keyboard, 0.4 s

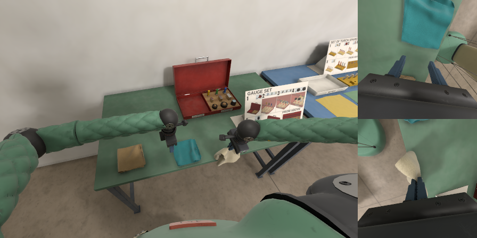R 270 690 399, -5 98 19, -25 -19 95, 3. L -47 678 409, 0 100 0, 28 0 -96, 59. Base. Head -14 49. Camera 795, 0 76 65, 100 0 0

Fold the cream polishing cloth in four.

R> a8 f27 w34 k6 l2 x1
